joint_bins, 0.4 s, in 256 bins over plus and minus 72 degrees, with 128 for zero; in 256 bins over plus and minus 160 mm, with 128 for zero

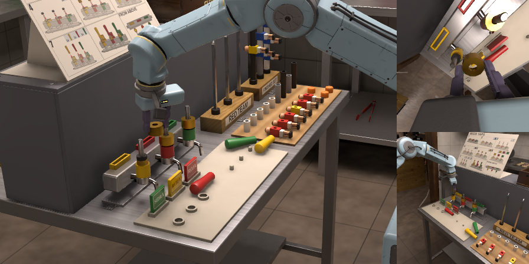R joints -18 55 -18 63 -8 64 20, 740 90 177, 17 -9 -98, -56 -83 -2, 36. Torso joints 576. Base. Camera 8 1260 741, 42 -82 -39, -89 -44 -4

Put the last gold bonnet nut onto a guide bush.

126 133 128 109 121 146 122 93 128 128 128 128
